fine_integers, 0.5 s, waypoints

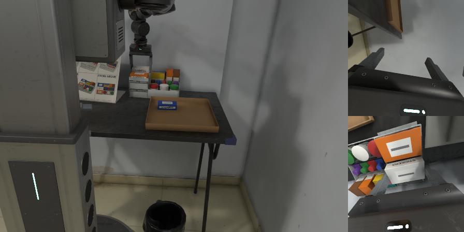R 691 -174 869, 14 -1 -99, 5 100 -1, 91. L 81 -57 826, 30 -95 -9, -30 -18 94, 110. Base. Camera -674 -302 1193, 91 -5 -41, -2 -100 6
69102,-17439,86901,807,29987,-142,9062,8083,-5666,82577,16846,-306,4954,11000,0,0,0

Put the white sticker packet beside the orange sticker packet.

68522,-17354,84761,806,29981,-134,8864,8071,-5665,82580,16843,-307,4955,11000,-7,0,2
